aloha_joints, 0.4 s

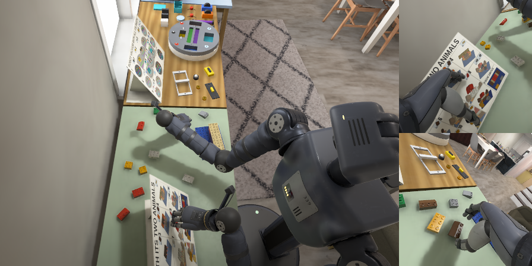R joints 26 6 42 86 -53 -113 97, 358 -554 60, 4 -7 -100, -91 -42 0, 59, tips 15 10 124, 24 84 125, 6 84 125, -10 40 66, -22 39 59. L joints 42 10 -57 121 24 -99 37, 421 -61 201, 0 0 -100, -82 57 0, 96, tips 15 12 123, 21 -106 124, 4 -106 125, -13 -107 122, -28 -104 102. Torso joints 740. Base. Camera 533 179 1159, -20 -52 -83, -96 25 8
[0.726, 0.171, -0.995, 2.105, 0.421, -1.723, 0.651, 1.00, 0.015, 0.012, 0.123, 0.021, -0.106, 0.124, 0.004, -0.106, 0.125, -0.013, -0.107, 0.122, -0.028, -0.104, 0.102, 0.448, 0.104, 0.737, 1.504, -0.925, -1.974, 1.687, 0.61, 0.015, 0.010, 0.124, 0.024, 0.084, 0.125, 0.006, 0.084, 0.125, -0.010, 0.040, 0.066, -0.022, 0.039, 0.059, 0.740, 0.000, 0.000, 0.000]

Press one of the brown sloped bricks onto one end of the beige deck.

[0.727, 0.170, -0.994, 2.105, 0.423, -1.724, 0.651, 1.00, 0.015, 0.012, 0.123, 0.021, -0.106, 0.124, 0.004, -0.106, 0.125, -0.013, -0.107, 0.122, -0.028, -0.104, 0.102, 0.449, 0.104, 0.740, 1.493, -0.924, -1.961, 1.696, 0.61, 0.015, 0.010, 0.125, 0.024, 0.084, 0.126, 0.006, 0.084, 0.126, -0.010, 0.040, 0.066, -0.022, 0.039, 0.059, 0.740, 0.000, 0.000, 0.000]
